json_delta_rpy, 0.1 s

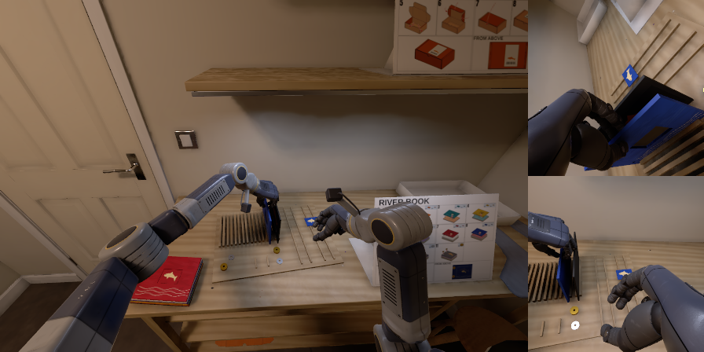R 444 -199 238, 16 46 -88, 89 -44 -7, 28, tips 15 25 125, 24 69 125, 6 68 125, -10 41 66, -21 39 60. L 661 -81 145, 33 2 -94, -4 100 0, 8, tips 15 -35 124, 24 -58 126, 6 -58 125, -10 -40 66, -21 -39 60. Base. Camera 123 -11 665, 82 -9 -57, -11 -99 0

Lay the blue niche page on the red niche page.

{"right": {"grip": 0.29}}
